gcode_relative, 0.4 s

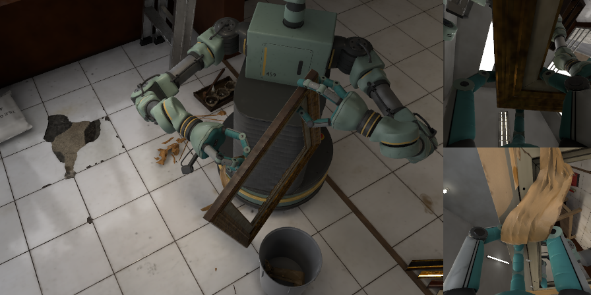R 638 -22 974, 42 91 2, -77 37 -52, 0, tips 0 -6 132, 7 0 133, -4 6 134. L 434 81 1033, -41 -91 1, 52 -24 -82, 76, tips 0 46 146, 33 -25 146, -46 -20 146. Camera 1131 64 1713, -57 -16 -81, -26 97 -1

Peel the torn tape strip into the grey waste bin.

T1 G91 G1 X0.0 Y0.0 Z0.0 A0.0 B0.0 C0.0 S24.2
T2 G91 G1 X0.0 Y0.0 Z0.0 A0.0 B0.0 C0.0 S60.7
